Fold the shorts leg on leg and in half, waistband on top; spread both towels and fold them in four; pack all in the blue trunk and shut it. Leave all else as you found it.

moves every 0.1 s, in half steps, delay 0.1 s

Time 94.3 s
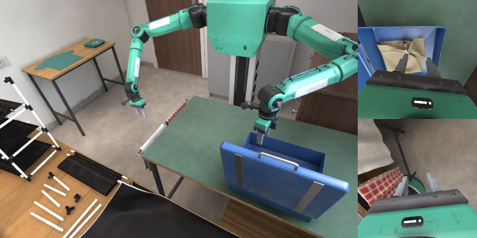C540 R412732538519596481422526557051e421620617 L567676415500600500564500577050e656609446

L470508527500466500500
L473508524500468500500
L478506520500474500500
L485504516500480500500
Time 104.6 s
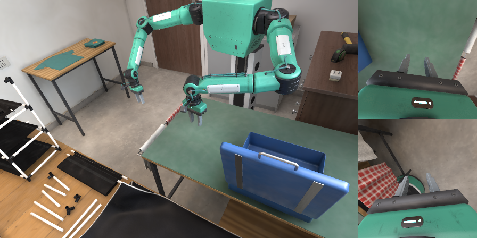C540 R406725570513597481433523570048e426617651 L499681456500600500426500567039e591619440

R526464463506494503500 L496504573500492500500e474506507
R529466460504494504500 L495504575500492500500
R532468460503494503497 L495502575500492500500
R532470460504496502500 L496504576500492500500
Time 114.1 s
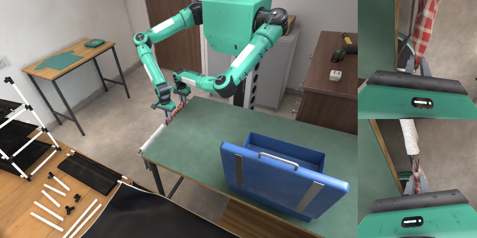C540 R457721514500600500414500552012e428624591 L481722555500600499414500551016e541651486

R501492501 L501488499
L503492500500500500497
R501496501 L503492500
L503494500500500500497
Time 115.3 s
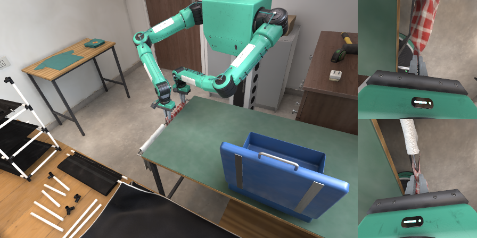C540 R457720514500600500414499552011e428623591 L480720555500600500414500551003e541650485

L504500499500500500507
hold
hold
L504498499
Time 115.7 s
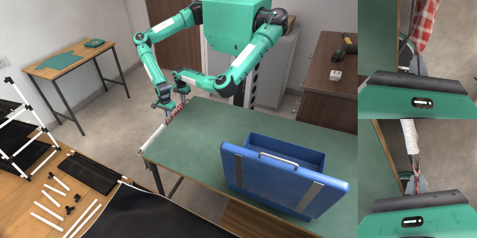C540 R457720514500600500414499552011e428623591 L481720555499600500414500551004e541650485

hold
hold
hold
hold
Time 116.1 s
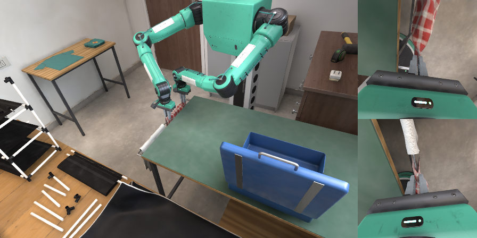C540 R457720514500600500414499552011e428623591 L481720555499600500414499551004e541650485

hold
hold
hold
hold
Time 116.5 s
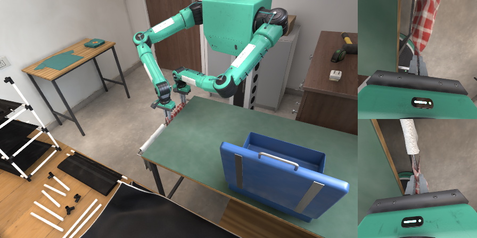C540 R457720514500600500414499552011e428623591 L481720555499600500414500551004e541650485

hold
hold
hold
R503498500500500500495 L503498500499500499490
R503498500500500500495
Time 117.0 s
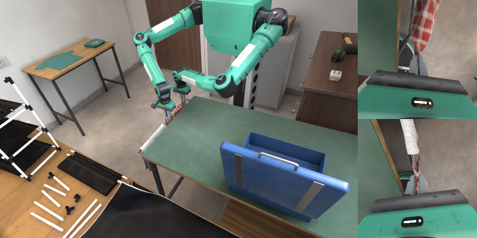C540 R457720514500600500414499552011e428623591 L481720555499600500414500551004e541650485

R503498500499500501495
hold
R501494501500500500500 L506496497
R501490501 L504492499
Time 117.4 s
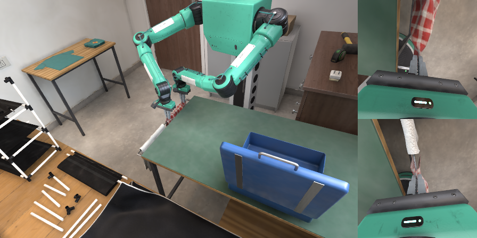C540 R457720514499600500414500552003e427623591 L480720555500600500414500551003e541650485

R501488501 L504488499
R503488500 L504488499
R501488499 L504488499
R501490499 L503488500
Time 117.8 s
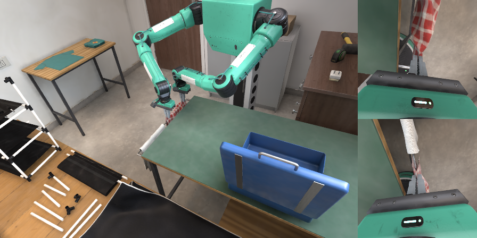C540 R457718514500600500414500552003e427622592 L481718555500600499414500551002e540650485

R503490500 L501488501
R503490500 L501490501
L503492500
hold
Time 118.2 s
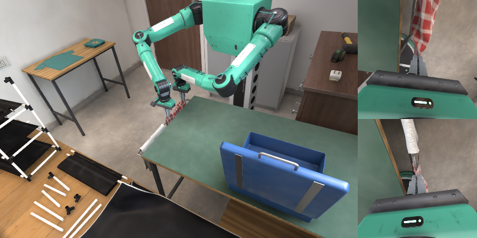C540 R457716514500600500414500552003e427621592 L481716555500600499414501551002e540649485

hold
hold
hold
hold
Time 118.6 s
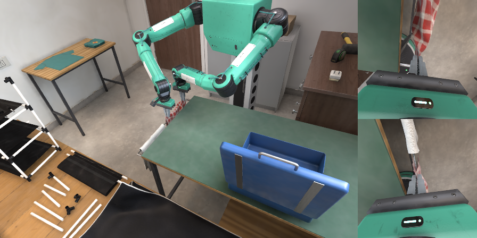C540 R457716514500600500414500552003e427621592 L481716555500600499414501551002e540649484

hold
hold
hold
hold
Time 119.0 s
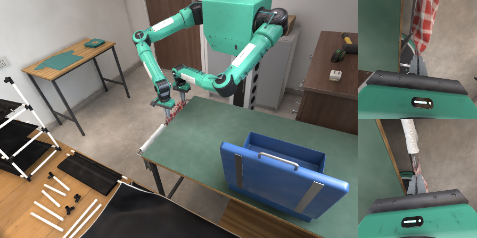C540 R457716514500600500414500552003e427621592 L481716555500600499414501551002e540649484

hold
hold
hold
hold
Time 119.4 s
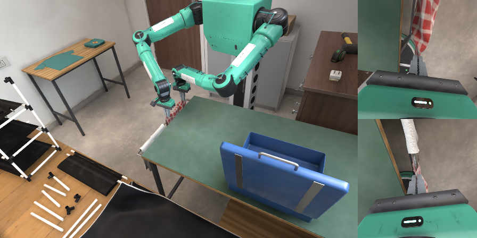C540 R457716514500600500414500552003e427621592 L481716555500600499414501551002e540649484

hold
hold
hold
hold
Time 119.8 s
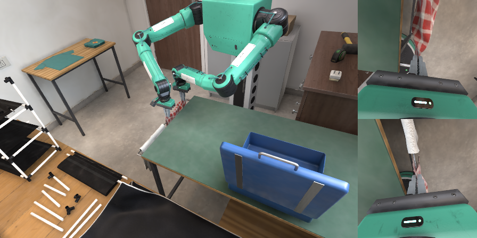C540 R457716514500600500414500552003e427621592 L481716555500600499414501551002e540649484

hold
R503490500 L501492501
R503484500 L503484500
R504476499 L503476500501502501500
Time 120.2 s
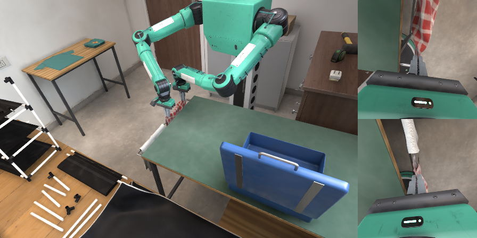C540 R457715514500600500414500552003e427621592 L481715555500600499414500551002e540649484

R506472497 L504472499e498484489
R507466496 L507466496e496480487
R510464496 L510464496
R513470494 L514470495
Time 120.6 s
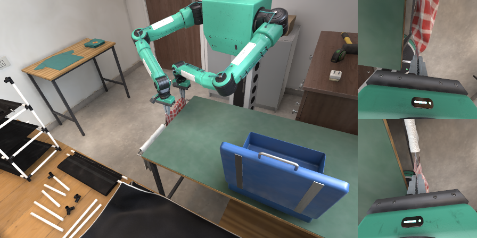C540 R458709513500600500414500552003e426618592 L482709554500600500414500552002e540646482

R516476491e502484485 L519476494
R525480486501500499500 L525480488
R534482480 L531484483
R539488478 L538486479
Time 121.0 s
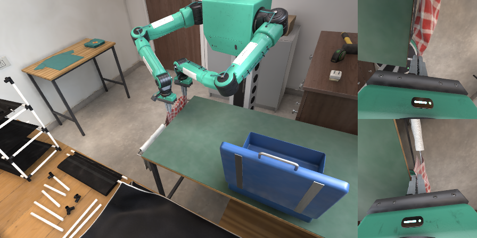C540 R462705511500600500414500552003e426615590 L486704552499600500415500552002e541644479

R542488475 L542488478
R542490475 L545492478
R541494477 L542494478e528494469
R539498478 L541498479e527494470
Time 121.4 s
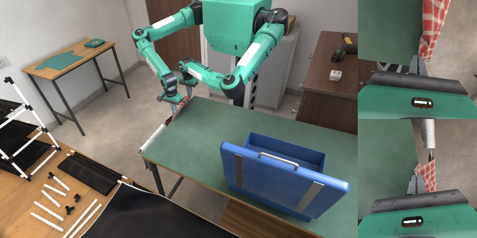C540 R470703506500600500414500552003e429615583 L494702548499600500415499552002e547644472

R538500476 L538500479
R535502479 L536502481
R536502481 L536504481
R538506479 L538508482
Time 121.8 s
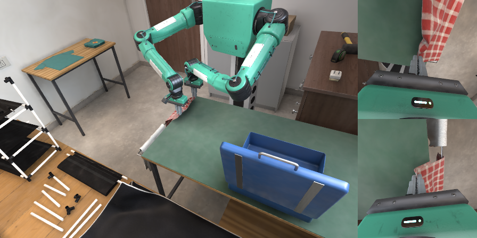C540 R478703501500600501415500552003e432616576 L502703543499600500415499552002e553643466

R535508479 L539510481
R535510479 L538512479
R536512481 L536512481
R535516482 L533514483
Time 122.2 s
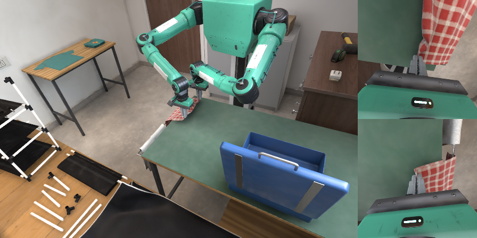C540 R485705496500600501414500552003e437619569 L509705538499600500415500552002e560644462

R532516485 L531516483e529500482
R526514487 L528516486e526498484
R522512488 L523512487
R517510492 L517510492
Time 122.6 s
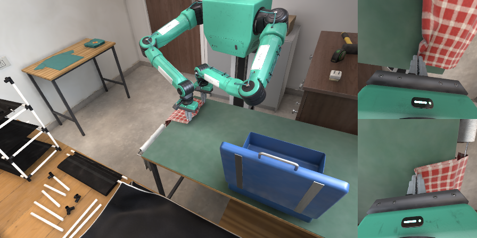C540 R491709492500600501415500552003e441621564 L515709535499600500415500552002e566645458

R512506495 L512508495
R506502497
L503500500
hold
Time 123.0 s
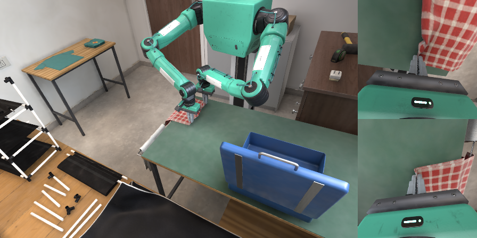C540 R493711491500600501415500552003e443623562 L517710534499600500415500552002e569645457

hold
hold
hold
R500498503
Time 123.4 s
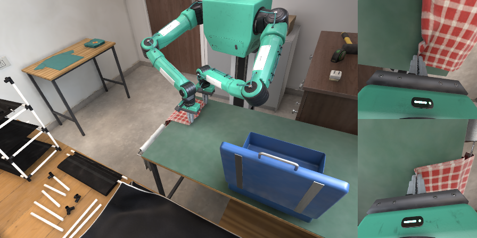C540 R493711491500600500414500552003e443623562 L517710534499600500415500552002e569645457

hold
hold
hold
hold
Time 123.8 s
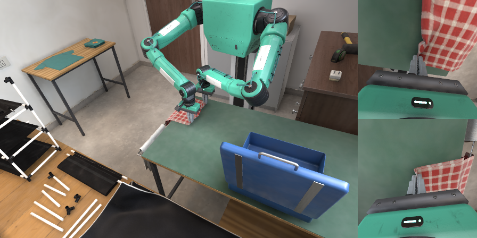C540 R493711491500600500414500552003e443623562 L517710534499600500415500552002e569645457

hold
hold
hold
hold
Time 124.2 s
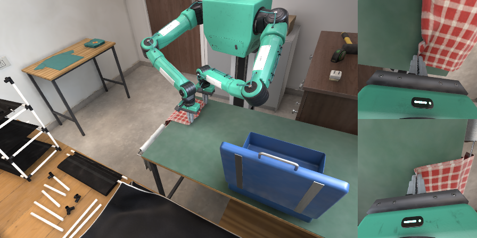C540 R493711491500600500414500552003e443623562 L517710534499600500415500552002e569645457

hold
hold
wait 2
R504500499 L506498500
R510500496 L509500498
